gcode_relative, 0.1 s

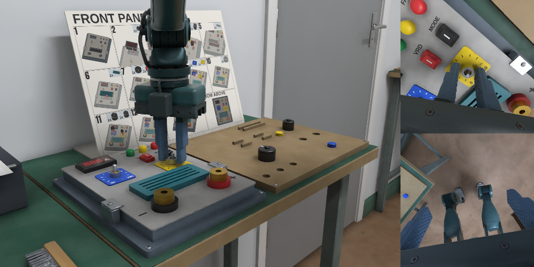R 412 -63 270, 0 0 -100, 0 -100 0, 110. L 279 541 38, 0 0 -100, -51 -86 0, 24. Base. Camera -338 581 269, 94 -14 -30, -15 -99 -1

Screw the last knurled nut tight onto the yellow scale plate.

T2 G91 G1 X0.0 Y0.0 Z0.0 A0.0 B0.0 C0.2 S0.0
